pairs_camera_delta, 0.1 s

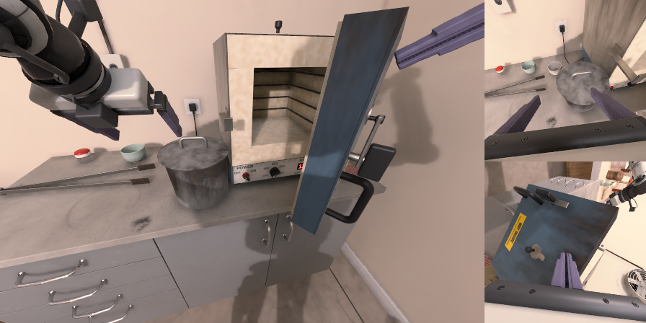R 275 -175 271, -69 21 70, -61 -68 -40, 3. L -219 -67 369, -10 21 97, 99 -8 12, 128. Head -13 33. Camera 449, 0 -84 -54

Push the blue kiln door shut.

R: position x=-48 y=-13 z=+29 rotation rx=+0.0 ry=+0.4 rz=-3.3 grip=+3 | L: position x=+0 y=+0 z=+1 rotation rx=-0.1 ry=+0.1 rz=+0.0
